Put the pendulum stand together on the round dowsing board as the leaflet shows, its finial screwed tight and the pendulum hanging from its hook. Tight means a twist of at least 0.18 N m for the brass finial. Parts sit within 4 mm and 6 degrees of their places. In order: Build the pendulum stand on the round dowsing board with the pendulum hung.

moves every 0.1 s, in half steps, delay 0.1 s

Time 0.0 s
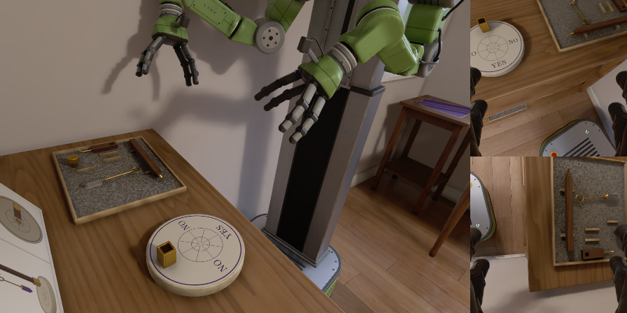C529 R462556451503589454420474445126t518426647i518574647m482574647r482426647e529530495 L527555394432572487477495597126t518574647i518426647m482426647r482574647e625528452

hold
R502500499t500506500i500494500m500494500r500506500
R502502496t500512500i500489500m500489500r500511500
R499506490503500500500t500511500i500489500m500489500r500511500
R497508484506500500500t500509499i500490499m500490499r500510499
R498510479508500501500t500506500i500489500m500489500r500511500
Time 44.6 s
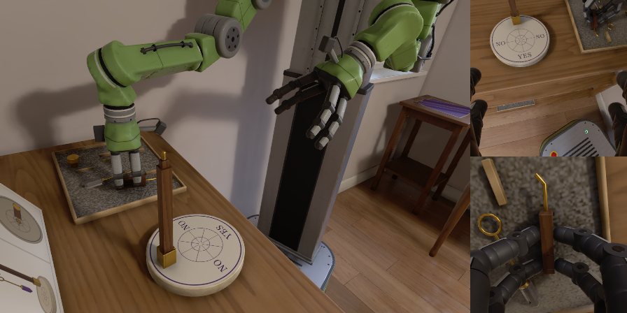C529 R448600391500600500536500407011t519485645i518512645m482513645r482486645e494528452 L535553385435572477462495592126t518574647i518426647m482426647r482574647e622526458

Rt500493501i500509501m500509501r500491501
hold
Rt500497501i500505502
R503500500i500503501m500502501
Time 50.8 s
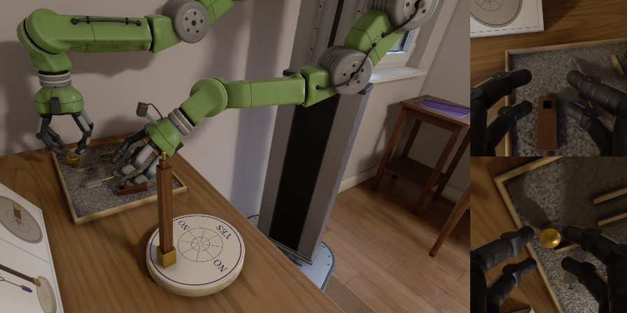C529 R409592409501600500596500527026t519479647i518521647m482521647r482479647e473521453 L448592387428562468459500591033t518524647i518476646m482476646r482524646e567535421

hold
hold
hold
L501504502499498498500
L501510502
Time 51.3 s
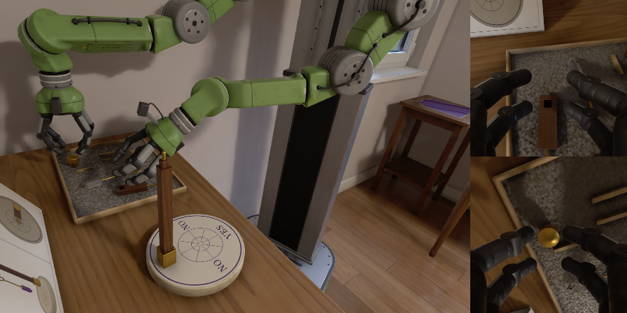C529 R410592409501600500596500527026t519479647i518521647m482521647r482479647e473521453 L448592387428562467459500591033t518524647i518476646m482476646r482524646e567535421

L501518502
R503496500 L503524500
L503524500
L503524500
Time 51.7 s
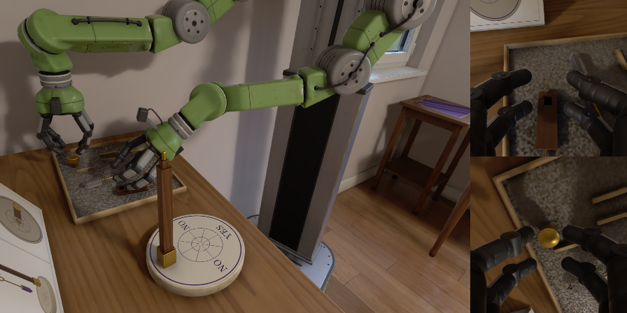C529 R410592409500600500596500527026t519479647i518521647m482521647r482479647e473521453 L448596387429562467458501591033t518524647i518476646m482476646r482524646e565535421

R503498500 L503516500
L503510500
hold
hold
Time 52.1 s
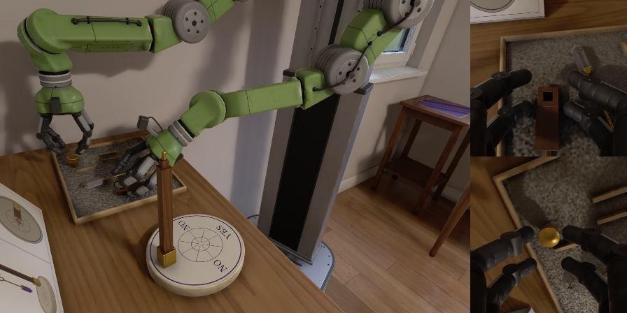C529 R410592409501600500596500527026t519479647i518521647m482521647r482479647e473521453 L448600387429562467458501591033t518524647i518476646m482476646r482524646e564534421

hold
Lt500495500i500505500m500505500r500495500
hold
Lt500495500
Lt500495500i500505500m500505500r500495500
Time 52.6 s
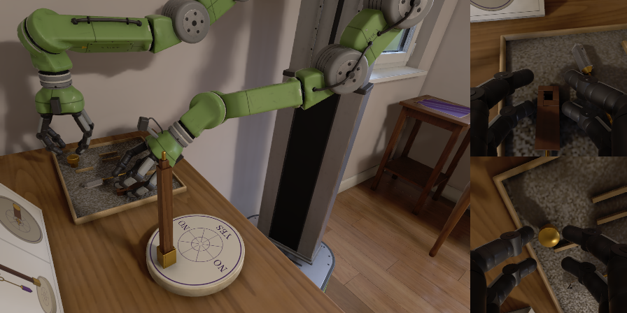C529 R410592409501600500596500527026t519479647i518521647m482521647r482479647e473521453 L448600387429562467458500591025t518520647i518479646m482479646r482521646e564534421

Lt500495500i500505500m500505500
Lt500495500m500501500r500495500
Lt500495500i500505500m500499500r500501500
Lt500495500i500505500r500501500
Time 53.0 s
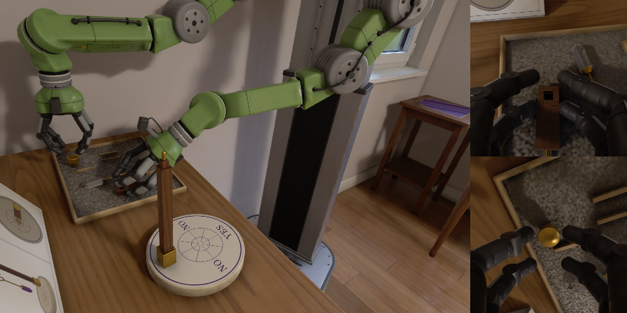C529 R410592409501600500596500527026t519479647i518521647m482521647r482479647e473521453 L448600387429562467458500591014t518514647i518484646m482481647r482518647e564534421

Lt500495500i500505500
Lt500495500i500505500
Lt500495500i500505500
Lt500496500i500505500
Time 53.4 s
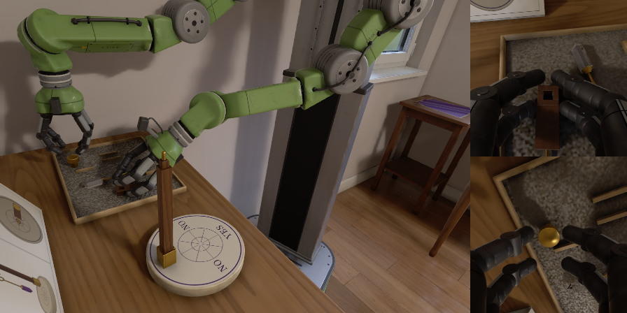C529 R410592409501600500596500527026t519479647i518521647m482521647r482479647e473521453 L448600387429562467458500591001t518508647i518490647m482480647r482520647e564534421

Lt500497500i500505500
Lt500496498i500506498m500507498r500492498
Lt500494497i500509496m500511497r500489497
Lt500496498i500505497m500507498r500493498
hold
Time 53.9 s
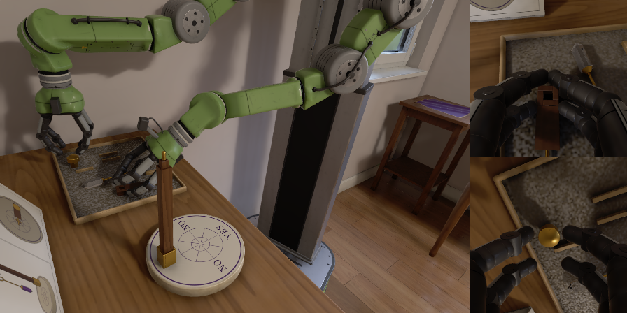C529 R410592409501600500596500527026t519479647i518521647m482521647r482479647e473521453 L448600387429562467458500591000t518505647i518493647m482482647r482518647e564534421

hold
L503496500
L503490500
L503480500
L503468500t500497498
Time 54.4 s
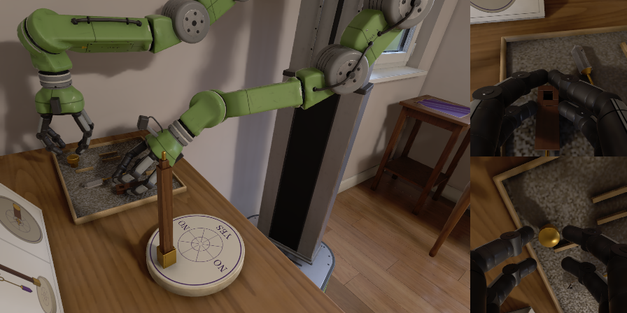C529 R410592409501600500596500527026t519479647i518521647m482521647r482479647e473521453 L448598387429562467458500591000t518505646i518493647m482482647r482518647e565535421

L501460502i500504498
L501458502
L503466500
L503476500t500498499
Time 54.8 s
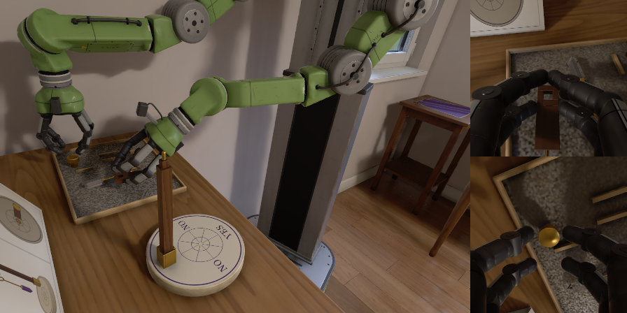C529 R410592409501600500596500527026t519479647i518521647m482521647r482479647e473520453 L448590387429562467458500591000t518505646i518492646m482482647r482518647e567535421

L502486499
hold
L503496500
hold
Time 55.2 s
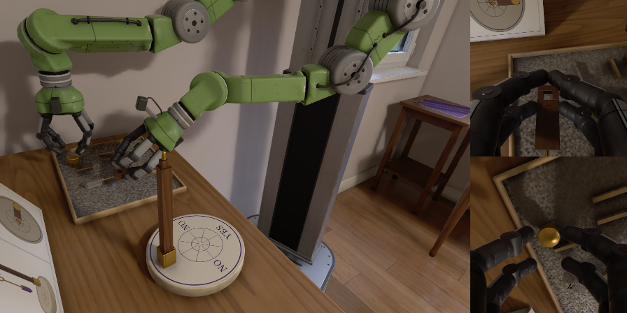C529 R410592409501600500596499527026t519479647i518521647m482521647r482479647e473520453 L448589387429562467458500591000t518505646i518493646m482482647r482518647e567535421

hold
hold
L506492495500498500500
L510482487500496500500
L515464474500494500500
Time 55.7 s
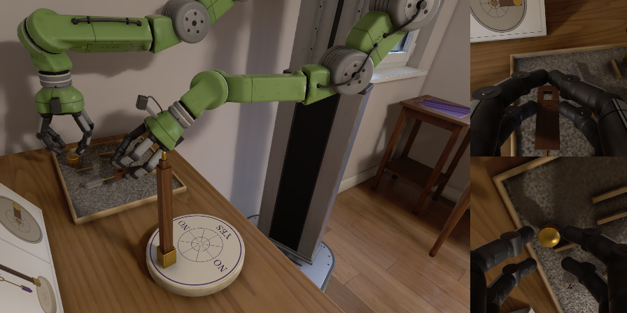C529 R410592409501600500596500527026t519479647i518521647m482521647r482479647e473521453 L449587386429562466457500590000t518505646i518493646m482482647r482518647e568535421

L520450465502492499500
L524434454502490499500
L527426446502490499500
L528418443500490500500
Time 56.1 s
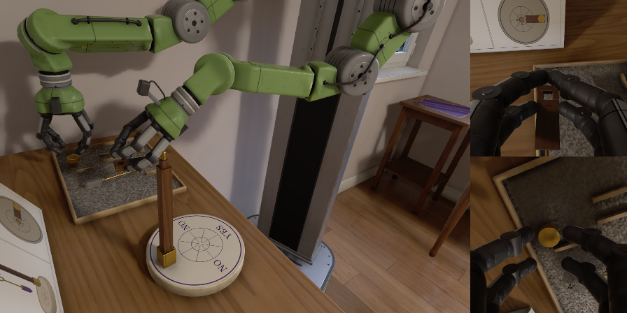C529 R410592409501600500596499527026t519479647i518521647m482521647r482479647e473520453 L453574377432563462451500587000t518505646i518493646m482482647r482518647e571535420

L525416443499490498500
L526418441499490498500
L527420438500492500500
L530422436500492500500
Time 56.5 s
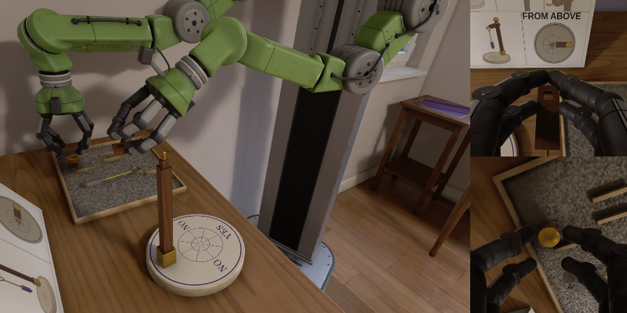C529 R410592409501600500596499527026t519479647i518521647m482521647r482479647e473520453 L458557364435563458446500584000t518505646i518493646m482482647r482518647e571533417

Re499496498 L530426433499490498500e482492476
L532434429499490498500
L536444428502490499500
L537458432502492499500
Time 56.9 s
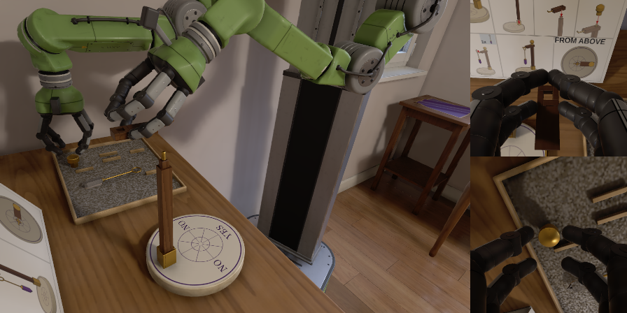C529 R410592409500600500596500527026t519479647i518521647m482521647r482479647e473520453 L465543349438564454440500580000t518505646i518493646m482482647r482518647e568530411

L533474440500494500500
L525488455500494500500
L518496472i500503498
hold
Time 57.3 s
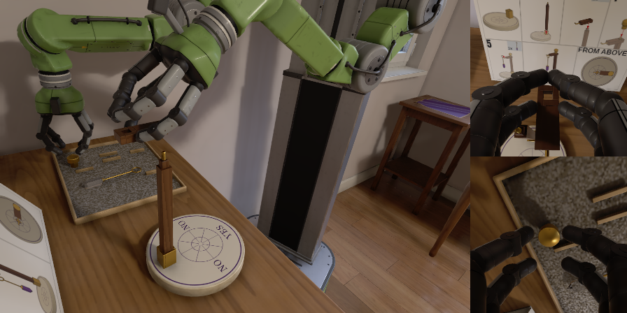C529 R410592409500600500596500527026t519479647i518521647m482521647r482479647e473520453 L470540339440564452437500578000t518505646i518493646m482482647r482518647e568529408

hold
hold
L503498500
Li500504499
hold
